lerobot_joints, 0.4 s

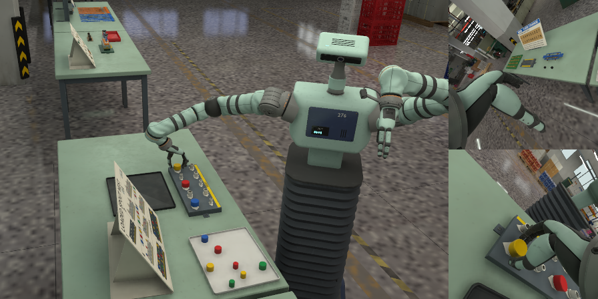R joints -37 63 30 66 144 -140 -108, 30 -649 47, 1 0 -100, -42 91 -1, 41, tips 13 13 104, 18 66 105, 4 66 105. L joints 119 59 -77 91 121 -103 91, 523 120 484, 0 0 -100, -100 0 0, 81, tips 13 10 103, 18 -89 104, 3 -90 105. Torso joints 298. Base. Camera 1806 -103 1056, -88 -16 -44, -20 98 4
{"right_j1.pos": -36.6, "right_j2.pos": 63.4, "right_j3.pos": 30.5, "right_j4.pos": 66.1, "right_j5.pos": 143.7, "right_j6.pos": -140.0, "right_j7.pos": -108.3, "right_grip.pos": 51, "right_thumb_x.pos": 12.8, "right_thumb_y.pos": 12.6, "right_thumb_z.pos": 104.3, "right_index_x.pos": 18.1, "right_index_y.pos": 66.1, "right_index_z.pos": 105.4, "right_middle_x.pos": 3.8, "right_middle_y.pos": 66.1, "right_middle_z.pos": 104.9, "left_j1.pos": 119.0, "left_j2.pos": 58.6, "left_j3.pos": -76.6, "left_j4.pos": 90.8, "left_j5.pos": 120.6, "left_j6.pos": -102.6, "left_j7.pos": 91.2, "left_grip.pos": 100, "left_thumb_x.pos": 12.7, "left_thumb_y.pos": 10.3, "left_thumb_z.pos": 103.3, "left_index_x.pos": 17.8, "left_index_y.pos": -89.0, "left_index_z.pos": 104.3, "left_middle_x.pos": 3.5, "left_middle_y.pos": -89.5, "left_middle_z.pos": 105.2, "t1.pos": 298.2, "forward.pos": 0.0, "left.pos": 0.0, "turn_left.pos": 0.0}

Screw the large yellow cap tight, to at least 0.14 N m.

{"right_j1.pos": -37.5, "right_j2.pos": 65.1, "right_j3.pos": 27.7, "right_j4.pos": 70.7, "right_j5.pos": 139.5, "right_j6.pos": -140.4, "right_j7.pos": -117.3, "right_grip.pos": 51, "right_thumb_x.pos": 12.9, "right_thumb_y.pos": 12.6, "right_thumb_z.pos": 104.3, "right_index_x.pos": 18.1, "right_index_y.pos": 66.3, "right_index_z.pos": 105.4, "right_middle_x.pos": 3.8, "right_middle_y.pos": 66.2, "right_middle_z.pos": 104.9, "left_j1.pos": 119.2, "left_j2.pos": 58.5, "left_j3.pos": -76.6, "left_j4.pos": 90.8, "left_j5.pos": 120.7, "left_j6.pos": -102.7, "left_j7.pos": 91.3, "left_grip.pos": 100, "left_thumb_x.pos": 12.7, "left_thumb_y.pos": 10.3, "left_thumb_z.pos": 103.3, "left_index_x.pos": 17.8, "left_index_y.pos": -89.0, "left_index_z.pos": 104.3, "left_middle_x.pos": 3.5, "left_middle_y.pos": -89.5, "left_middle_z.pos": 105.2, "t1.pos": 298.0, "forward.pos": 0.1, "left.pos": 0.1, "turn_left.pos": 0.0}
